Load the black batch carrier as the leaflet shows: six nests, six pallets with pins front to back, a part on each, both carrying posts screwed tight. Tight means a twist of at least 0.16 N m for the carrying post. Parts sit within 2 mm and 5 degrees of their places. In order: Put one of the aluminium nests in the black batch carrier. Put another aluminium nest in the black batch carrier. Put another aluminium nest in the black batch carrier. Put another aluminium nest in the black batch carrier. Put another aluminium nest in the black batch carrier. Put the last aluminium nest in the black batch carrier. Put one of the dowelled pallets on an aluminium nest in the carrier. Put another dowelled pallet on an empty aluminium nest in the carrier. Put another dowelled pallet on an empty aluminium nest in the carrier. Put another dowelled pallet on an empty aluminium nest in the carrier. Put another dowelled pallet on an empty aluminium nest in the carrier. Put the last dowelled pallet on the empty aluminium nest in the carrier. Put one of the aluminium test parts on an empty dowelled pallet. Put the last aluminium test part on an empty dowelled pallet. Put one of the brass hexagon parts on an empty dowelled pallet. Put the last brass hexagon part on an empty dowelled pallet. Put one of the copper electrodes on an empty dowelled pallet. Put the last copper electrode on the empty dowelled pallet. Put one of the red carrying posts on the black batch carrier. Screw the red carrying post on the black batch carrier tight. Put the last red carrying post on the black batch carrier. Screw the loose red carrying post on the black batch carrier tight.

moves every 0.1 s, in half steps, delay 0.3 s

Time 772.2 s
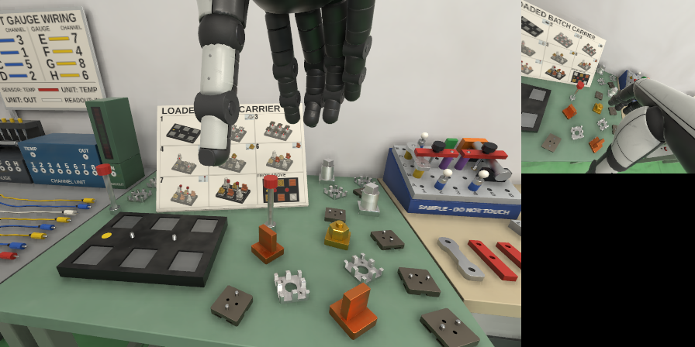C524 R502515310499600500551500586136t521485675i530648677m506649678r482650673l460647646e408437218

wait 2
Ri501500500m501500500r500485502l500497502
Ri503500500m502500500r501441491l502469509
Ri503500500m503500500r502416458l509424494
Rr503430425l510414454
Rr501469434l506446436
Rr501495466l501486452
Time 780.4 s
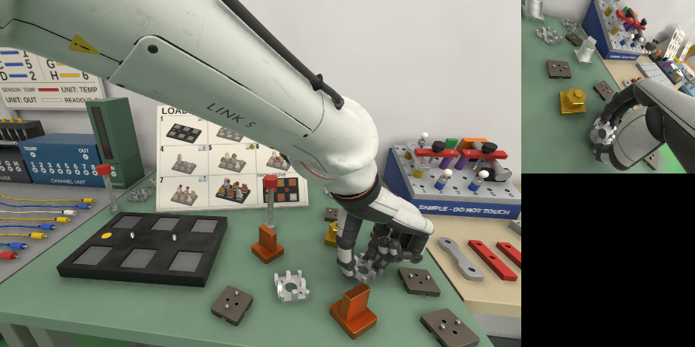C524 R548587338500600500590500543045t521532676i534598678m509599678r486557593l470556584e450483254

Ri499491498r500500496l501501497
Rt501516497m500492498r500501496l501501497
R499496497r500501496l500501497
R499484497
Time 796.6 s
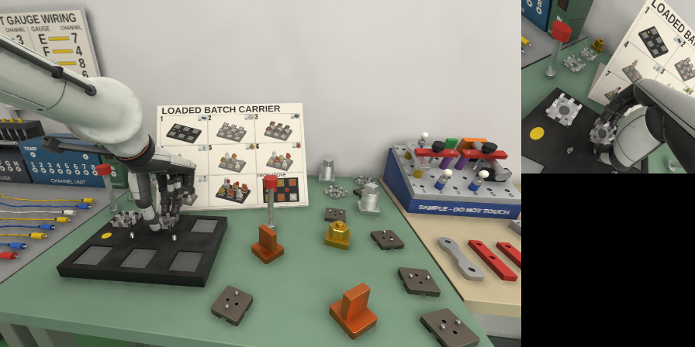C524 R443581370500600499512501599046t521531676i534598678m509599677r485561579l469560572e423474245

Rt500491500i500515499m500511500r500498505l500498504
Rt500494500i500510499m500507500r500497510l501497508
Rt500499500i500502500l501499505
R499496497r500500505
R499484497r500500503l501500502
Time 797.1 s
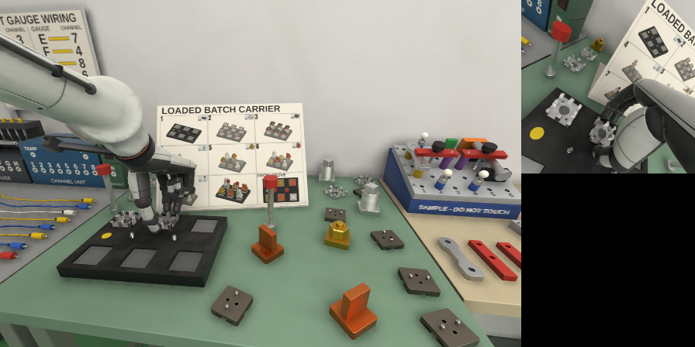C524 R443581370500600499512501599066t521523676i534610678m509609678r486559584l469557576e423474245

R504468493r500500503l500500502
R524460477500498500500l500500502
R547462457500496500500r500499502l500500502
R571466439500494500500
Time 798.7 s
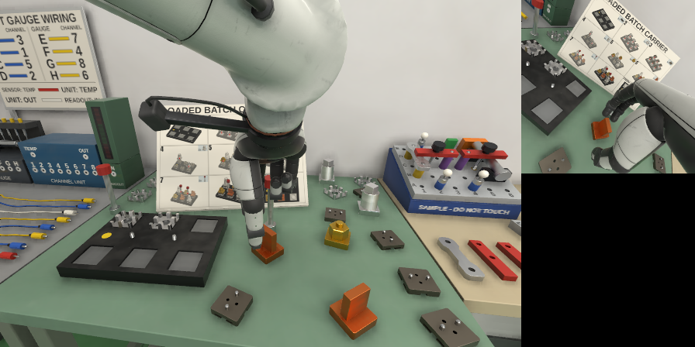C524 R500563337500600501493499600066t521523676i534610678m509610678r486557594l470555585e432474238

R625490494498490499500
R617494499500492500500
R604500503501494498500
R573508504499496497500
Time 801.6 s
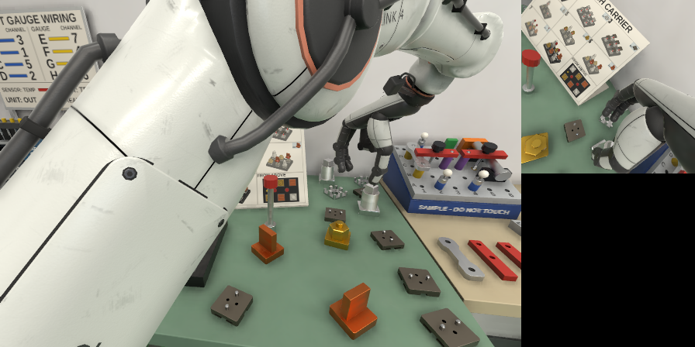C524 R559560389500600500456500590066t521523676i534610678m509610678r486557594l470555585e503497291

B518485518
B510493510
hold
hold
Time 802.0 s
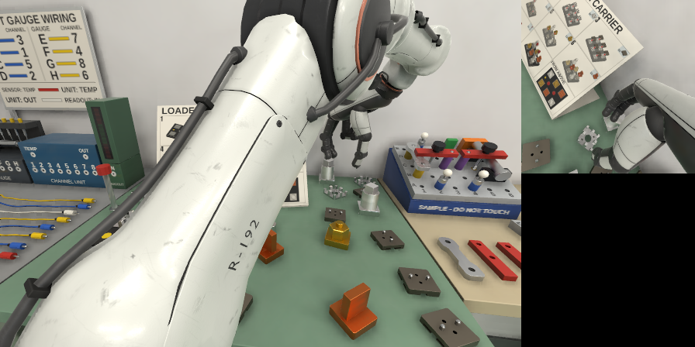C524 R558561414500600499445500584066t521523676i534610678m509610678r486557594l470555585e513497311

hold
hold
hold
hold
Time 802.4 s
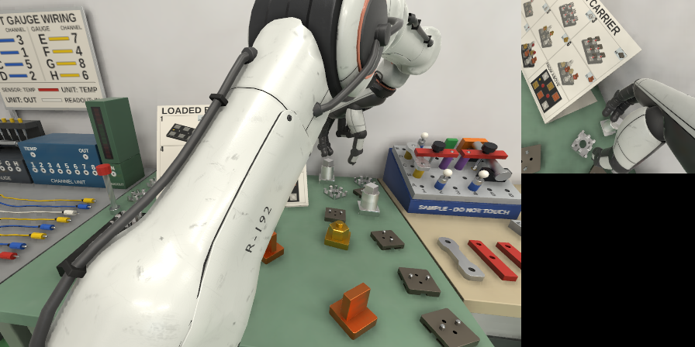C524 R556560416500600500445500583066t521523676i534610678m509610678r486557594l470555585e513497312

R499508497
R499522497
R501542498
R501558498
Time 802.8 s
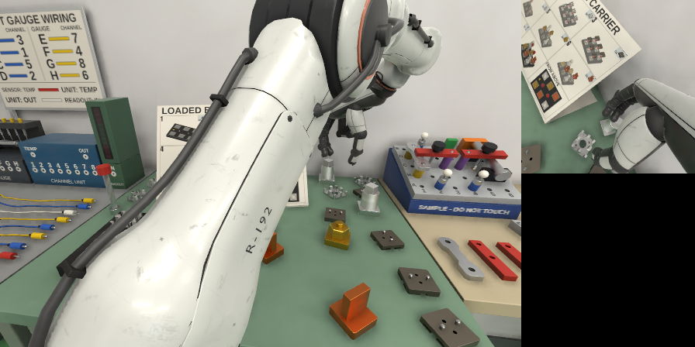C524 R557560416500600500445500583066t521523676i534610678m509610678r486557594l470555585e513497312

R501566498
R500564496
R499546497
R499528497
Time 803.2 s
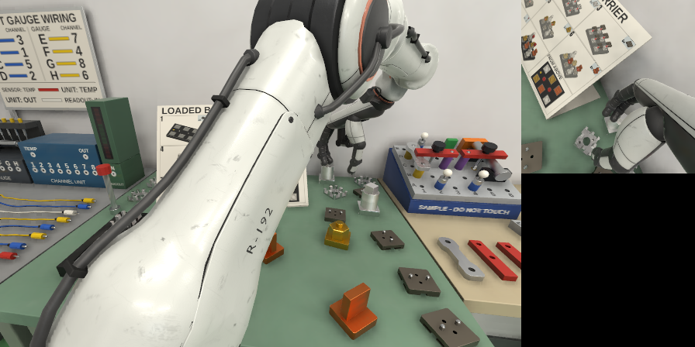C524 R557569416500600500445500583066t521523676i534610678m509610678r486557594l470555585e514498312

R499510497
R499502497500500500500
hold
hold
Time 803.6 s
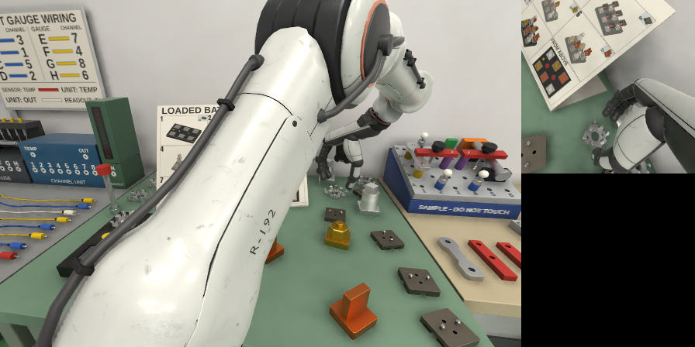C524 R557581415500600500445500583066t521523676i534610678m509610678r486557594l470555585e515499313

R498510499
R497522498
R497528498
R497524498
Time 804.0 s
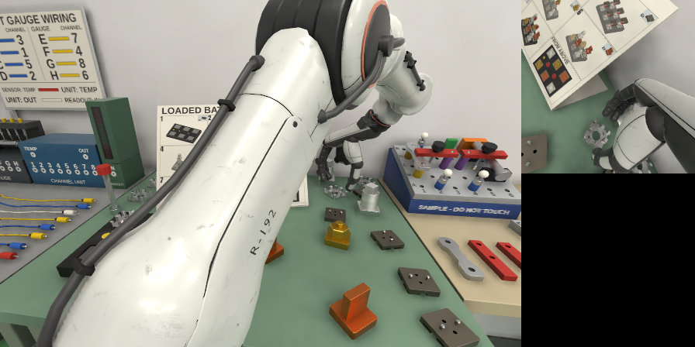C524 R557581415500600500445500583066t521523676i534610678m509610678r486557594l470555585e515499313

R497514498
hold
hold
Rt500503500i500497500m500498500
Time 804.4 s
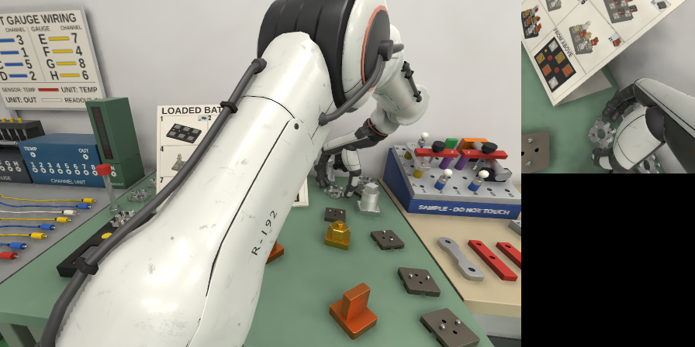C524 R557587415499600500445500583066t521523676i534610678m509610678r486557594l470555585e515500313

Rt500505500i500495500m500496500
Ri500494500m500496500
Rt500504500i500494500m500496500
Rt500504500i500494500m500496500
Ri500494500m500496500
Rt500504500i500494500m500496500
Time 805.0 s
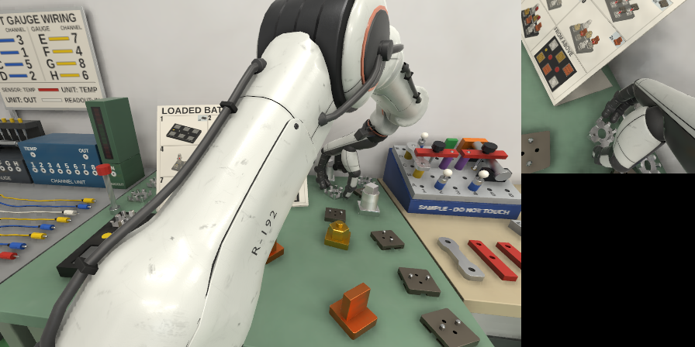C524 R557587415499600500445500583057t521527676i534604678m509606677r486557594l470555585e515500313

Rt500504500i500494500m500496500
Rt500499500i500499500m500496501
Rm500496501
Rm500495500
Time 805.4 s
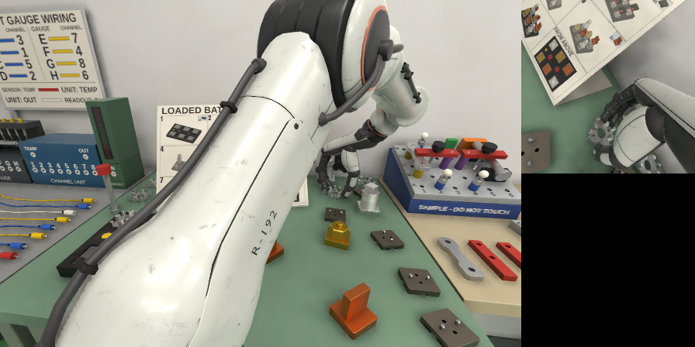C524 R557587415499600500445500583048t521530677i534598678m509602677r486557594l470555585e515500313

Rm500494500
Rt500504499i500497499m500498499
Rt501512498i499494498m499497498r500501497l500501498
Rt501518497i499492498m499495497r500500496l501501496
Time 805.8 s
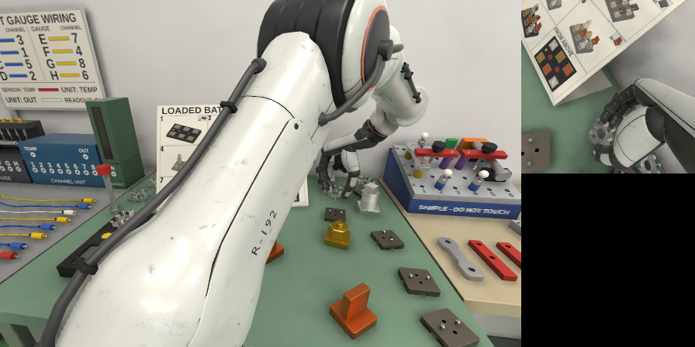C524 R557587415499600500445500583047t521529677i534597678m509596678r486557594l470555585e515500313

Rt501519496i499492498m499492497r500500496
Rt501518497r500500496l501501496
Ri499491499r500500496l501501497
Rr500501496l501501497
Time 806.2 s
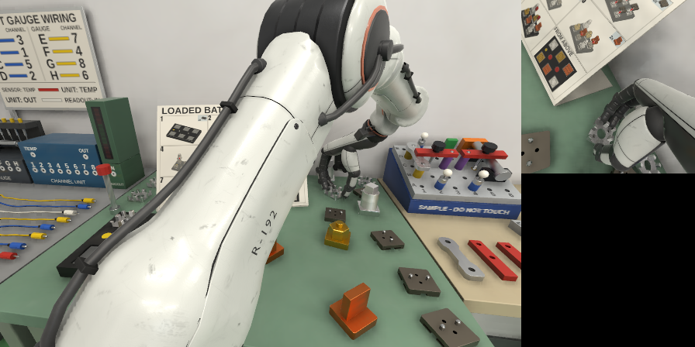C524 R557587415499600500445500583043t521531676i533596678m509595678r486557591l470556582e515500313

Ri499491498r500501496l500501497
hold
Rr500501496l500501497
R499496497
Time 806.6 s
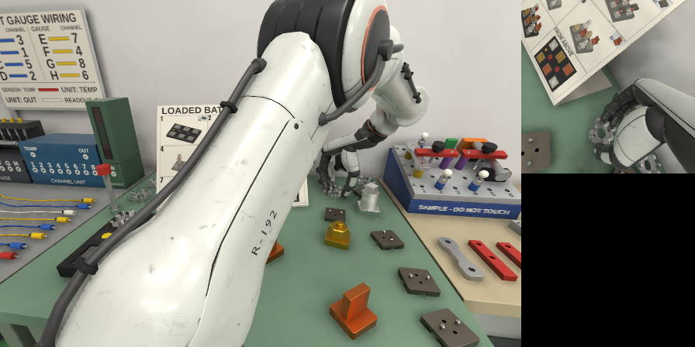C524 R557587415499600500445500583042t521532676i533595678m509595678r486557586l470557578e515500313

R499482497r500501497l500501497
R499462497
R494430494500504500500r499502498
R489404487500510500500
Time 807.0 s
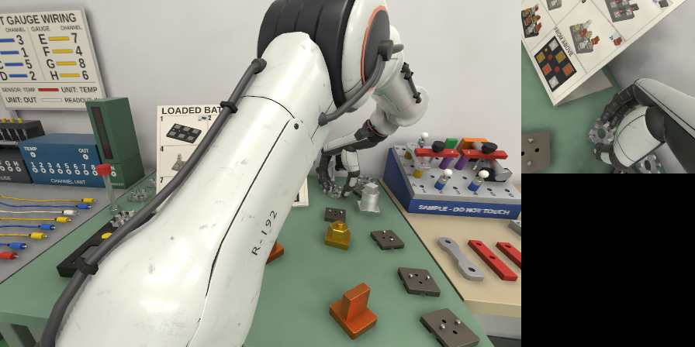C524 R557587415499600500445500583042t521532676i533595678m509595677r486558582l469559574e515500313

R479392472500520500500
R466394458500528500500
R455410450500536500500
R449428444498542499500
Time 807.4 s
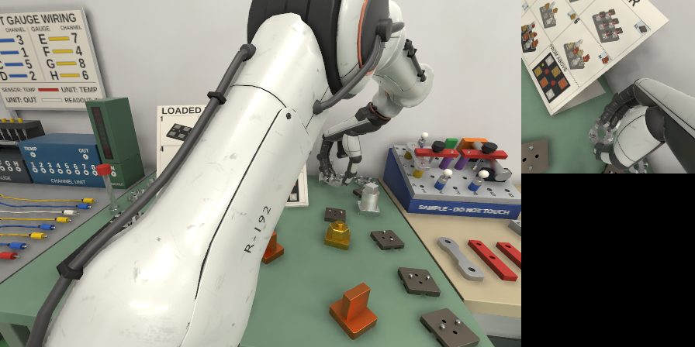C524 R556573414500600500448500585042t521532676i533595678m509595677r486560580l469559573e512495310

R444444441498546499500
R440454443500548500500
R436464443500550500500
R436474446498548499500
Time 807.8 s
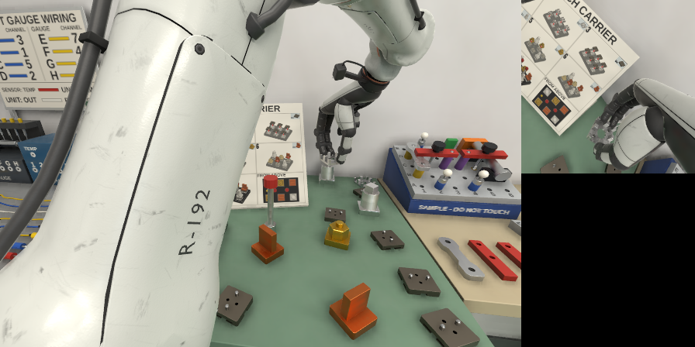C524 R546552402500600500477500597042t521532676i533595678m509595677r486560580l469559573e492477288

R437482449498546499500
R439488457497544501500
R440490460497544501500
R440494464497542501500
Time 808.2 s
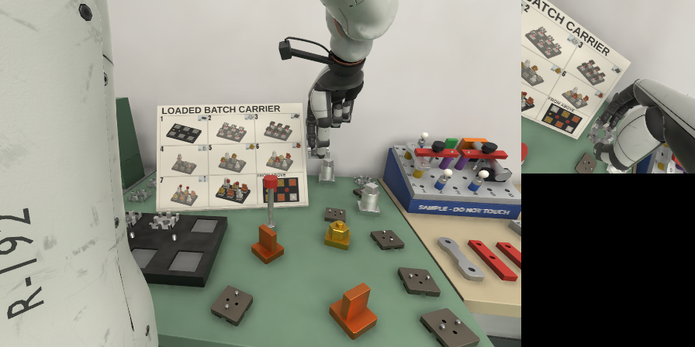C524 R534546391500600501511499599042t521532676i533595678m509595677r486560580l469559573e479472272

R441496467498540499500
R438498468496542500500t500517496i500492498r500501499
R434498470496544500500
R429500472496548500500
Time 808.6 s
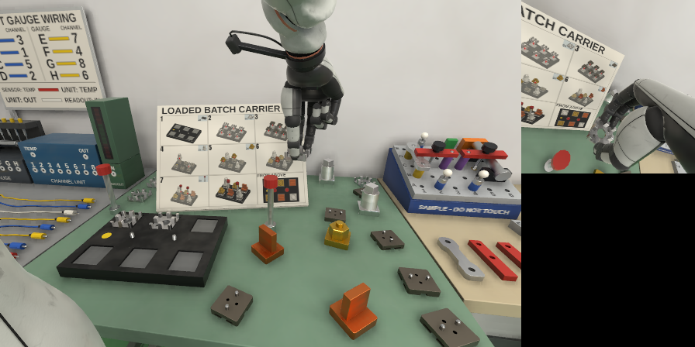C524 R521544382499600501543499590042t521532676i533595678m509595677r486560580l469559573e470472255

R422500472497552501500
R416498474497556501500
R411498475496556500500
R405500481495556502500
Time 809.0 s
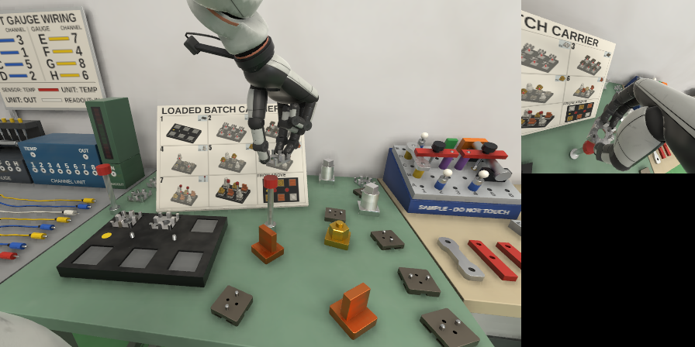C524 R504544374500600501575499566042t520532676i534595678m509595678r486561579l469559572e472474245

R405510486494556503500
R406530488494556503500
R417556492494546503500
R440590496495532504500
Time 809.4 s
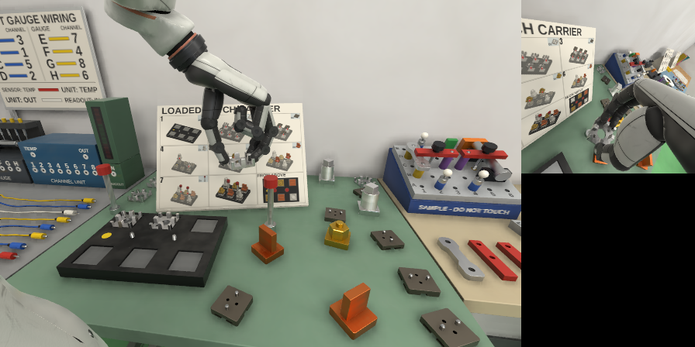C524 R484544369501600502596498528042t520532676i534595678m509595678r486561579l469559572e476472255

R464614498495520504500
R482616499496510503500
R492598498498506503500
R497568498498502503500
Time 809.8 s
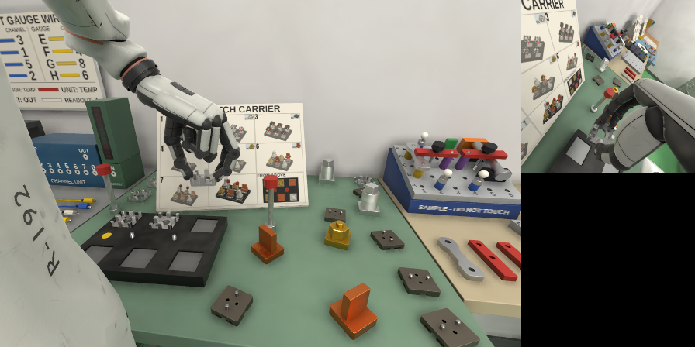C524 R470555368502600501600498499042t520532676i534595678m509595678r486561579l469559572e472472267

R501538498
R501514498
Rt502517497i499492498m500493498
hold
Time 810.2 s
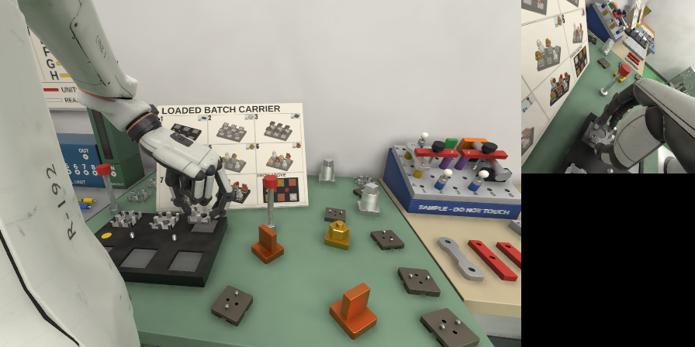C524 R467577367501600499600499494042t520532676i534595678m509595678r486561579l469559572e469473276

hold
hold
hold
R503500499
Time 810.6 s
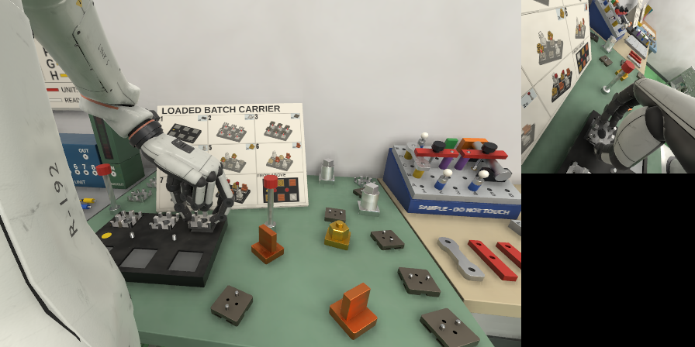C524 R467578367500600499600500494042t520532676i533595678m509595678r486561579l469559572e469473276

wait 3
R503502499500504500500
R503506502500506500500
R503506502
R503504499
R501506498
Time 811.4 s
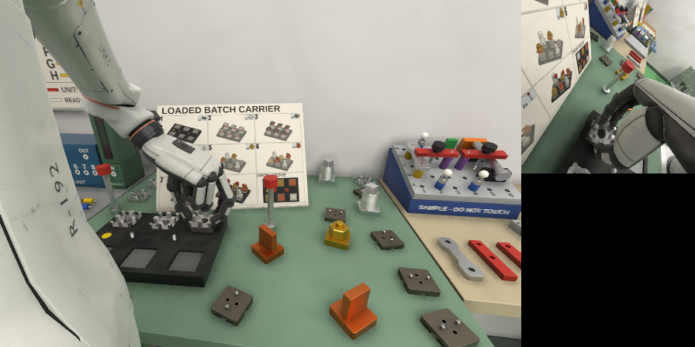C524 R467579367500600499600500493042t520532676i533595678m509595678r486561579l469559572e468473277

R501510498t503517497
R501508498
hold
hold
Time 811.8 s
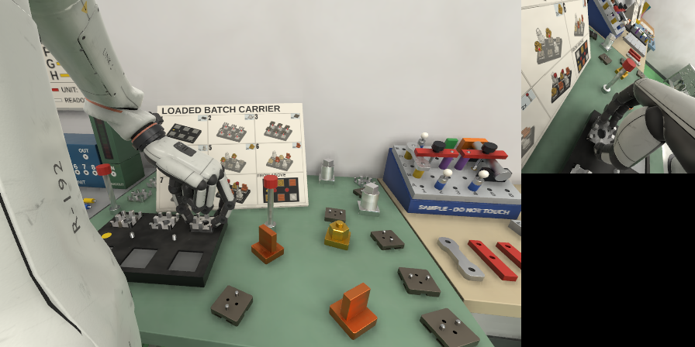C524 R468580368500600499600500491042t520532676i533595678m509595678r486561579l469559572e468473278

Rt501509499i500496499m500496499
R503498499t499500500i500499500m500499500
Rt500499500i500501500m500501500
R500496500t500499500i500502500m500502500
Rt500499500i500503500m500503500
Rt500498500i500503500m500503500
Rt501492500i500511500m500511500r500500504l501498503
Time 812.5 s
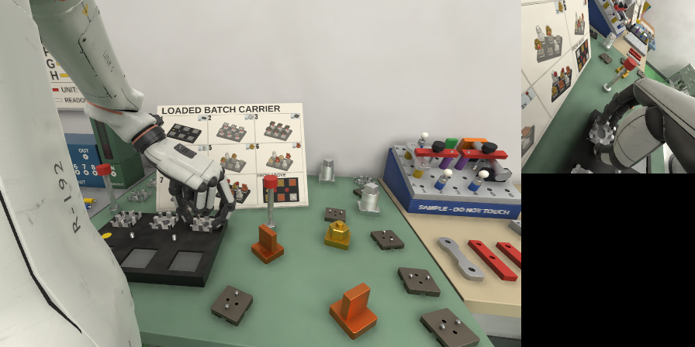C524 R468581368500600499600500491044t520530677i534596678m510596678r486561579l469559572e468473278

Rt501492500i500512500m499511500r500498505l501496505
Rt501495500i500509500r500497510l501497508
Rt500499500i500503500l500499505
R503496499t500501500i500499500m500500499r500500505l501500503
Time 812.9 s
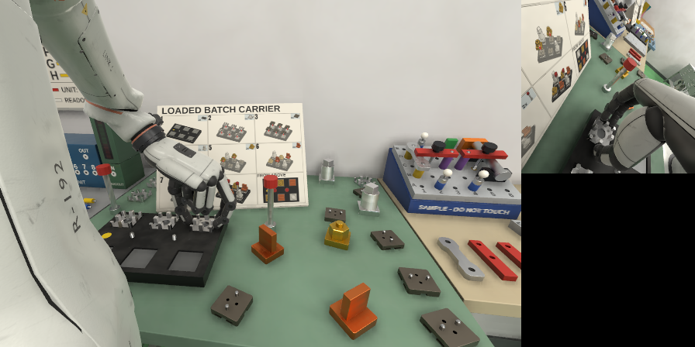C524 R467581368500600499600500491053t520527677i534602678m510602678r486560580l469559573e468473278

R503484499m500499500r500500503l501500502
R503466499t500501500r500500503l501500502
R508438502r500500503l500500503
R518414508502498501500r500500502
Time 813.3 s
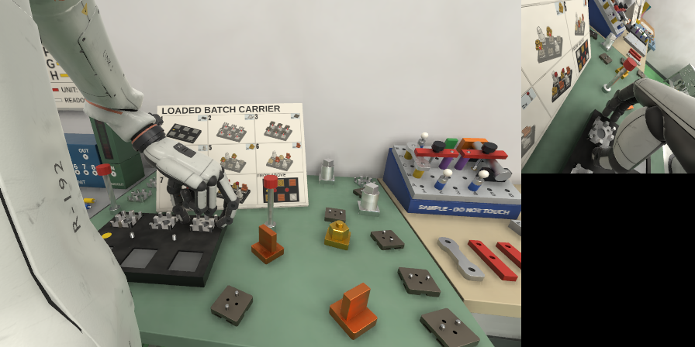C524 R468581368500600499600499491066t521523677i534610678m509610678r486558590l469556580e468473278

R538402519504496500500l500500502
R557406530505494498500
R578420541507492499500
R592438549510488499500
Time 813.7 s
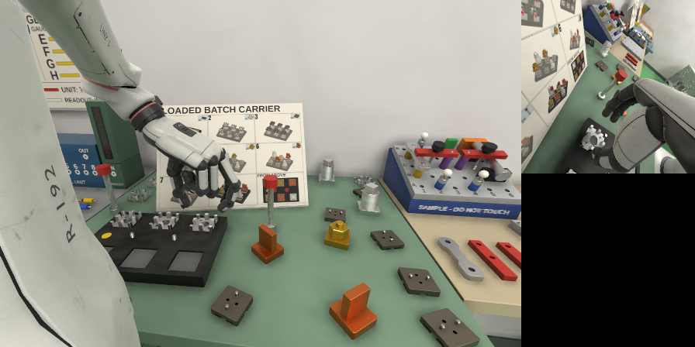C524 R470565369500600501600500492064t521523677i534609678m509609678r486558593l469556584e471472272

R600456554510488499500
R604470556513488498500
R606482557513488498500
R607490555513488498500
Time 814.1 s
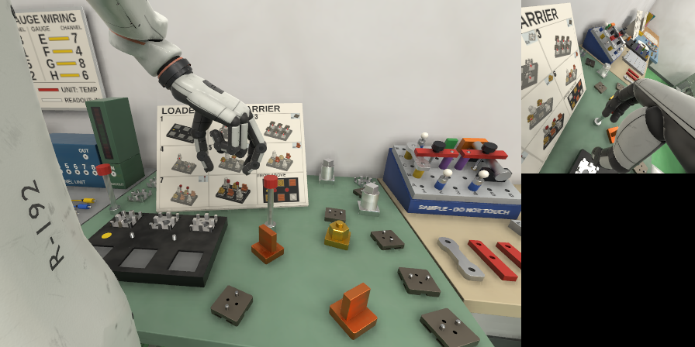C524 R487549379499600506600501500064t521523677i534609678m509609678r486558594l469556585e473472270

R609496559514488499500
R609498559514488499500
R610498557514488499500
R608500556516488500500
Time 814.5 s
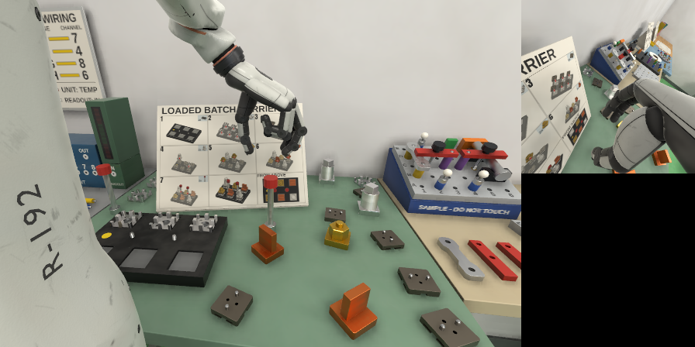C524 R507546391497599512600502508064t521523677i534609678m509609678r486558594l469556585e474472272

R607502558517488498500
R607506558514488499500
R606514557514488499500
R608522556516488500500
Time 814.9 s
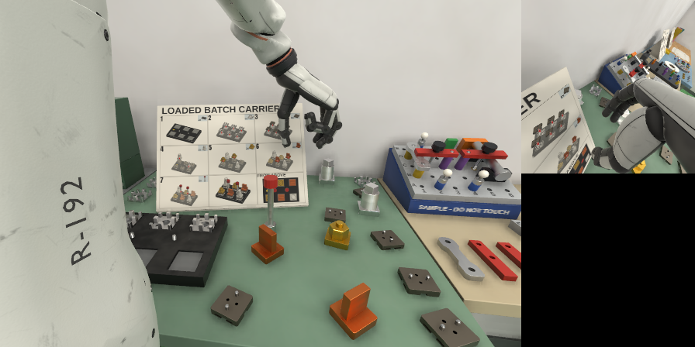C524 R534546406493598521598503520064t521523677i534609678m509609678r486558594l469556585e480474284

R607536555515490502500
R600550551513490501500
R586572546512492500500
R571586537512494500500
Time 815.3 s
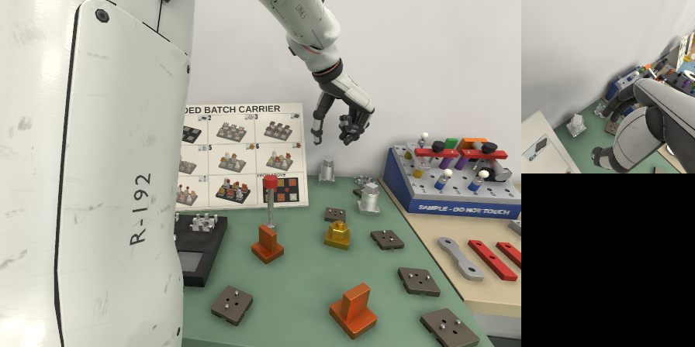C524 R554549418489596527596502529064t521523677i534609678m509609678r486558594l469556585e487478293

R550594526510496499500
R532592513507498499500
R513570505
R504544500
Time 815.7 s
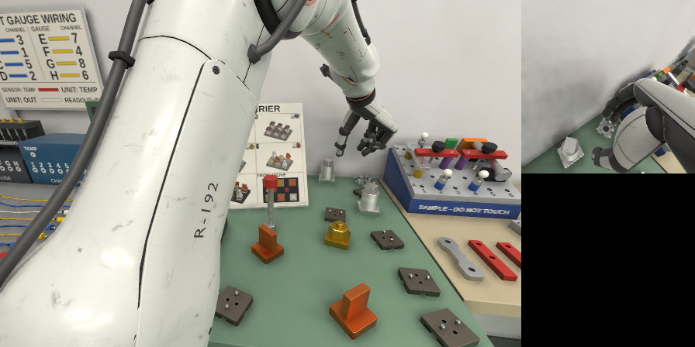C524 R572564429485593532593503536064t521523677i534609678m509609678r486558594l469556585e499486305

R501518498
R499506497
hold
hold
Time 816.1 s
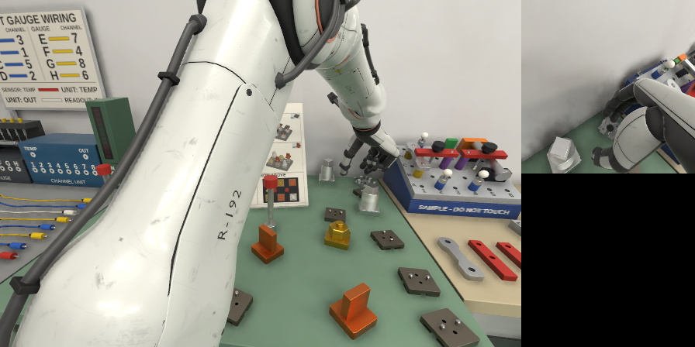C524 R577579431484593535593502537064t521523677i534609678m509609678r486558594l469556585e503490309

hold
hold
R498498499
R497498498
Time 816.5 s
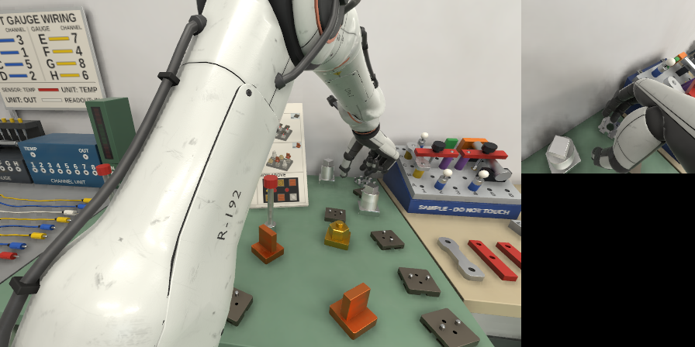C524 R577580431485592535593501537064t521523677i534609678m509609678r486558594l469556585e503490309

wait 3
R498508499
R496518500501500498500
R496522500
R495520497503498499500
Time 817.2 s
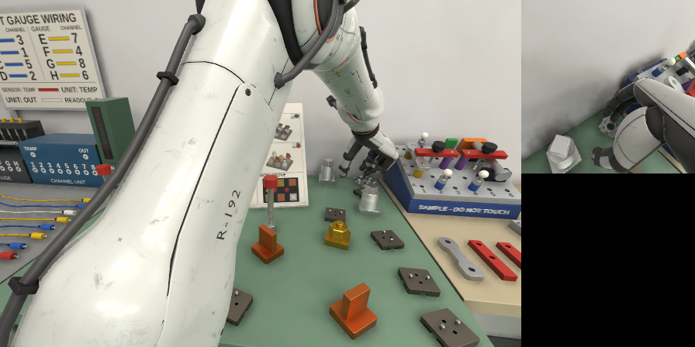C524 R576580431485593535593501537064t521523677i534609678m509609678r486558594l469556585e503490309

R488512493
R476504489500500500500
R467498486
R459496484
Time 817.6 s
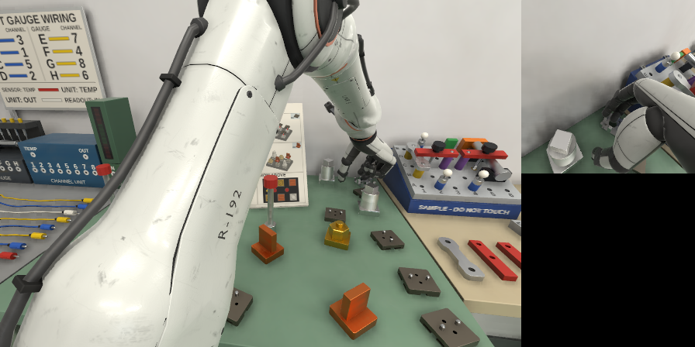C524 R575585431485592536593500538064t521523677i534609678m509609678r486558594l469556585e503490310

R455496482
R457498483
R465500485
R471496491
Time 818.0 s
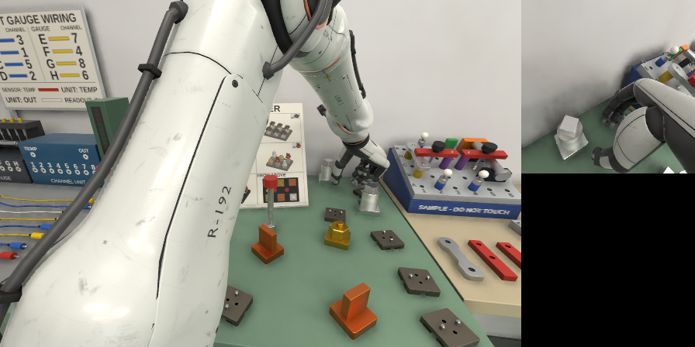C524 R569585429485592536593500537064t521523677i534609678m509609678r486558594l469556585e500487307

R484484496
R495474493
R508482477
R514496462
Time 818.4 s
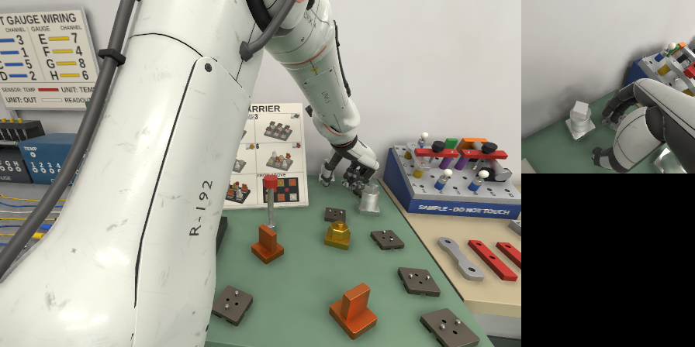C524 R561585426486592536593500537064t521523677i534609678m509609678r486558594l469556585e496484304

R509504471
R501500489
hold
hold
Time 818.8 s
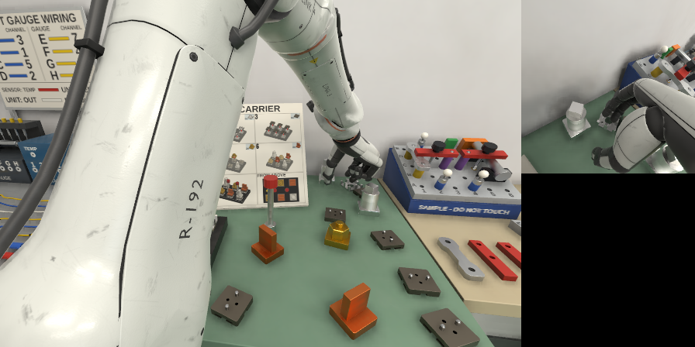C524 R562582421486592536593500537064t521523677i534609678m509609678r486558594l469556585e495482300

R501484498t500499500i500501500m500501500
R502468501498500499500
R508442507490502497500
R515430515481506494500
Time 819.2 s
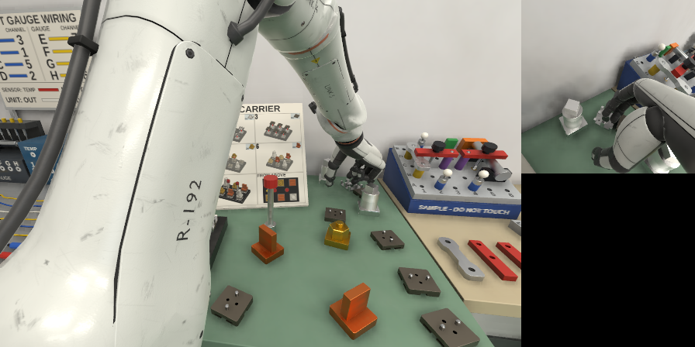C524 R563582420485592536593500538064t521523677i534609678m509609678r486558594l469556585e495482299

R525448525471508491500
R533480532462508486500
R534510533462510486500
R528542527469508490500
